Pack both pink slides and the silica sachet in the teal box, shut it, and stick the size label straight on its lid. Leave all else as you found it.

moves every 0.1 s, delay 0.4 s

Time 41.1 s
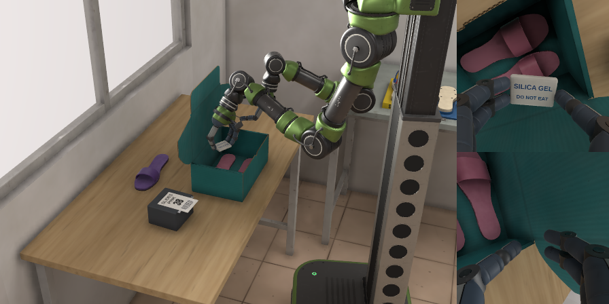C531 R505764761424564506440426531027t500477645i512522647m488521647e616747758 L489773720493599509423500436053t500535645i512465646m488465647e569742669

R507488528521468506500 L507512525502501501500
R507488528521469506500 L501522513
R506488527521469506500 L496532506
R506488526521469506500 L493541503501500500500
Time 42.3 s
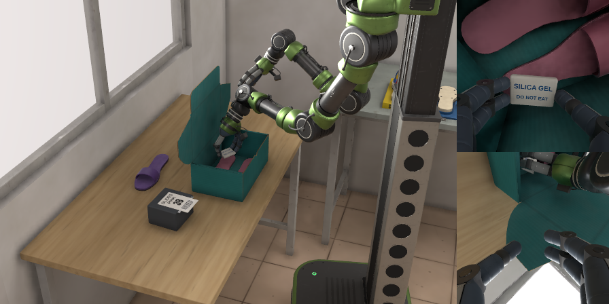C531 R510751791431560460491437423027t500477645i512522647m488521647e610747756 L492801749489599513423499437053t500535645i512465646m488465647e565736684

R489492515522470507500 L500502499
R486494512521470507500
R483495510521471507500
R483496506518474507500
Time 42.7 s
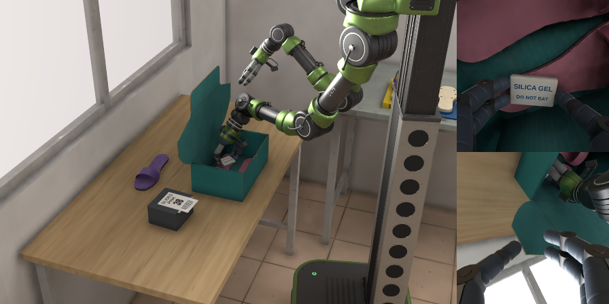C531 R508748798442567453527461412027t500477645i512522647m488521647e603747760 L492809749489598513423499437053t500535645i512465646m488465647e564735686

R484497502515477506500
R487499500511483505500
R491499499507489503500
R496499499504494502500
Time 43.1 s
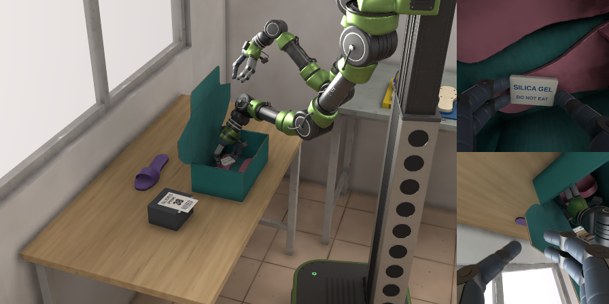C531 R503746803454575452560487421027t500477645i512522647m488521647e596747766 L492809749489598513423500437053t500535645i512465646m488465647e564735686

hold
hold
hold
hold
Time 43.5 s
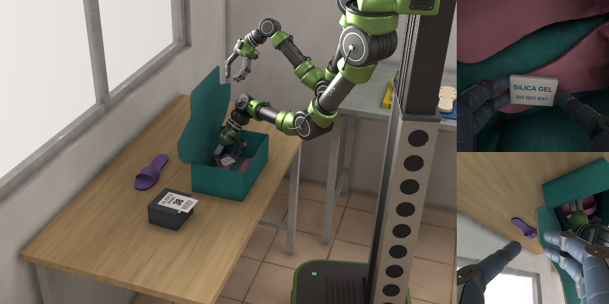C531 R499746804459579453575500434027t500477645i512522647m488521647e592746770 L492809749489599513423500437053t500535645i512464646m488465647e564735686

hold
R501499498
R501499497
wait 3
L501499499t500497500
Lt500499500i500501500m500501500
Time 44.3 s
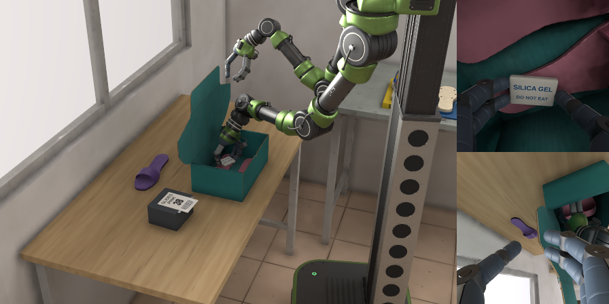C531 R499746804460579454576501435027t500477645i512522647m488521647e592746770 L492809749489599513423500437053t500535645i512464646m488465647e564735686

L501498499t500501500i500499500m500499500
L501497499t500502500i500497500m500498500
L501491499t500503500i500496500m500496500
L501482499t500504500i500495500m500495500
L502466499t500507500i500494500m500493500
L504451497t500495500i500505500m500505500
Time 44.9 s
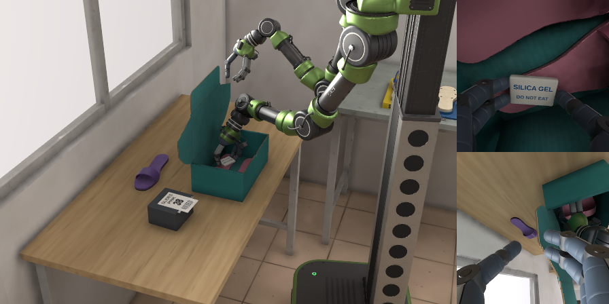C531 R499746803460579454576500435027t500477645i512522647m488521647e592746770 L492809749489598513423499437056t500537645i512463647m488464647e564735686

L507440492t500488500i500512500m500512500
L508437483501501500500
L505446470503503500500t500488500i500512500m500512500
L499457458505505500500t500499500i500501500m500501500
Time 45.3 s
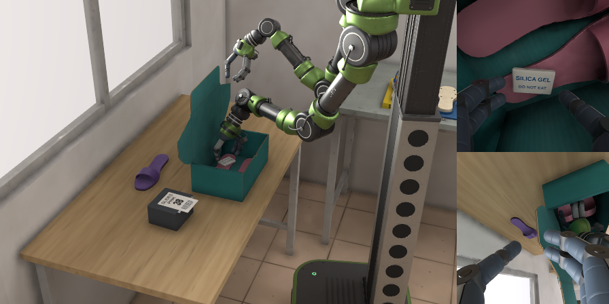C531 R499746803460579453576500435027t500477645i512522647m488521647e592746770 L493799749488598513423499437065t500541645i512459647m488459647e565737684

L491469444506507501500t500496499i500504499m500504499
R500499498 L485475435507509501500t500496500i500505500m500505500
L481478430508511501500t500496500i500505500m500505500
L479479430508511501500i500504500m500504500
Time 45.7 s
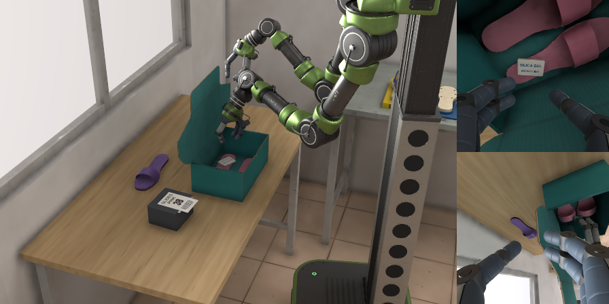C531 R499746803460579453576500435027t500477645i512522647m488521647e592746770 L494781743488598516421501438038t500527645i512472647m488472647e568739680

L478479430508511502500t500498500
L478479430508510502500t500499500
L478479430508510503500t500498500i500502500m500502500
L476478431508509504500t500501500i500499500m500500501
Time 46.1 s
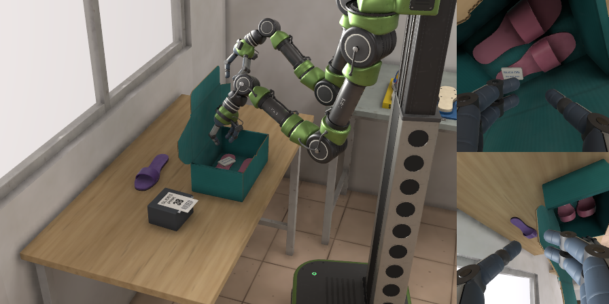C531 R498746803460579453576500435027t500477645i512522647m488521647e592746770 L489772721491596526415506448030t500524645i512476646m488476647e573744666

L473477433508511505500t500501500i500501500m500500501
L468475437509512506500m500499500
L459473447511516507500m500500499
L450471461512518508500
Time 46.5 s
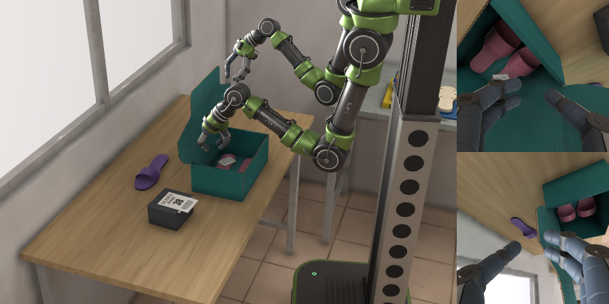C531 R498746803460579453576500435027t500477645i512522647m488521647e592746770 L480764696492593537409508460027t500522645i512478646m488478647e575746656

L450472482512520508500
L456474500511519507500
L470480510508515505500
L482486512505510503500
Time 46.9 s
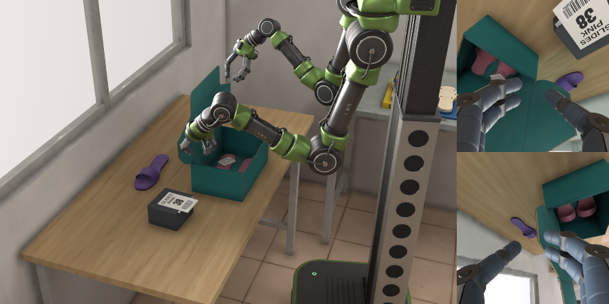C531 R499746803460579454576501435027t500477645i512522647m488521647e592746770 L467755676493587549403506476028t500523645i512478646m488478647e568744651

L493493509
hold
hold
hold
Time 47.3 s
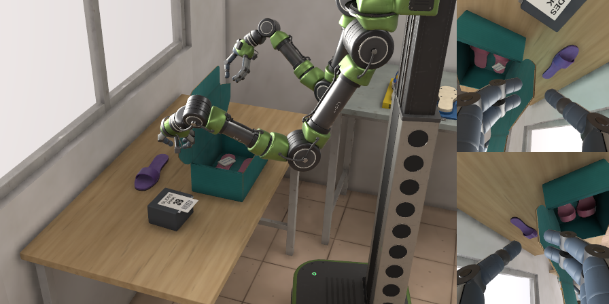C531 R498746803460579454576500435027t500477645i512522647m488521647e592746770 L453747675499580560400500498028t500523645i512478646m488478646e551738647

hold
hold
hold
L502500499
hold
